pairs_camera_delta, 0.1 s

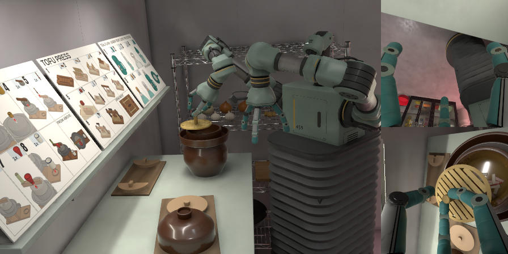R 19 -65 1591, -47 68 57, 69 68 -24, 23, tips 0 -27 147, 14 7 147, -13 7 147. L 231 13 1237, 9 95 30, -58 -20 79, 142, tips 0 82 147, 71 -41 147, -71 -41 147. Base. Camera 1524, -8 -95 -30

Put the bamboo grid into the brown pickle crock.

R: position x=+25 y=+1 z=+28 rotation rx=+0.5 ry=+4.5 rz=+0.6 grip=-15 thumb thumb_x=+0 thumb_y=+0 thumb_z=+0 index index_x=-7 index_y=-1 index_z=-3 middle middle_x=+8 middle_y=-1 middle_z=-3 | L: position x=+0 y=+0 z=+0 | base forward=+0 left=+0 turn_left=+0.0
